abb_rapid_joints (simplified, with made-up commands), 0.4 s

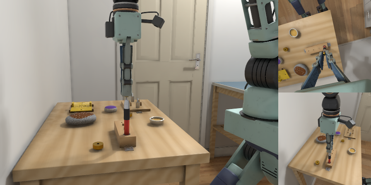R joints -9 17 -15 94 5 70 2, 504 -24 997, 0 1 -100, 16 99 0, 11. Torso joints 255. Base. Camera 679 531 1091, -35 -92 -18, -93 36 1
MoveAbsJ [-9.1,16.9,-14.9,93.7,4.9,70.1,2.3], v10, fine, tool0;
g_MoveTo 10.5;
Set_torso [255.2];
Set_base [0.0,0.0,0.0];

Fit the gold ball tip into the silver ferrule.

MoveAbsJ [-9.1,17.4,-14.8,94.6,5.0,68.8,2.3], v20, fine, tool0;
g_MoveTo 0.0;
